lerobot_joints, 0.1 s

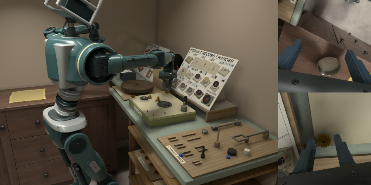R joints 89 6 -101 45 -82 81 135, 607 -77 88, 0 0 -100, -99 13 0, 35. L joints 146 81 -125 129 -71 101 -43, 309 330 252, 0 0 -100, -100 1 0, 80. Torso joints 445. Base. Camera -397 -1093 583, 57 75 -35, 80 -60 1
{"right_j1.pos": 88.8, "right_j2.pos": 6.4, "right_j3.pos": -101.3, "right_j4.pos": 44.6, "right_j5.pos": -82.4, "right_j6.pos": 81.0, "right_j7.pos": 135.0, "right_grip.pos": 32, "left_j1.pos": 145.7, "left_j2.pos": 81.0, "left_j3.pos": -124.7, "left_j4.pos": 129.2, "left_j5.pos": -71.0, "left_j6.pos": 100.9, "left_j7.pos": -42.9, "left_grip.pos": 73, "t1.pos": 444.7, "forward.pos": 0.0, "left.pos": 0.0, "turn_left.pos": 0.0}

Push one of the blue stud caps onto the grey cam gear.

{"right_j1.pos": 93.4, "right_j2.pos": 14.5, "right_j3.pos": -100.6, "right_j4.pos": 55.5, "right_j5.pos": -81.6, "right_j6.pos": 83.8, "right_j7.pos": 139.7, "right_grip.pos": 32, "left_j1.pos": 145.8, "left_j2.pos": 81.0, "left_j3.pos": -124.7, "left_j4.pos": 129.2, "left_j5.pos": -70.9, "left_j6.pos": 100.9, "left_j7.pos": -42.8, "left_grip.pos": 73, "t1.pos": 444.7, "forward.pos": 0.0, "left.pos": 0.0, "turn_left.pos": 0.0}
